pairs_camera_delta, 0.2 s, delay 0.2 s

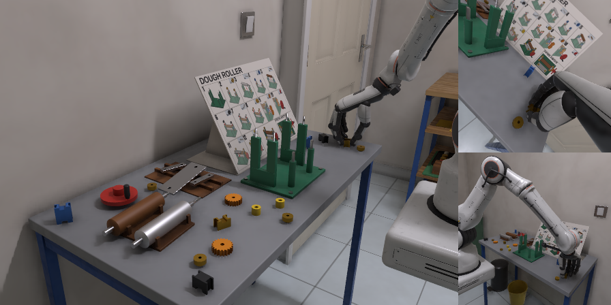R 401 -42 1358, -1 92 38, -93 -15 34, 14, tips 22 51 175, 30 86 178, 6 87 178, -18 81 173, -39 84 155. Base. Camera 496, 1 -93 -38

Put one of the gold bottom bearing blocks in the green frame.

position x=-9 y=-23 z=-17 rotation rx=-0.1 ry=+4.2 rz=+1.8 grip=-14 thumb thumb_x=+2 thumb_y=+23 thumb_z=-8 index index_x=-1 index_y=-17 index_z=-6 middle middle_x=+0 middle_y=-8 middle_z=-3 ring ring_x=+0 ring_y=+0 ring_z=+0 little little_x=+0 little_y=+0 little_z=+0 | base forward=+0 left=+0 turn_left=+0.0
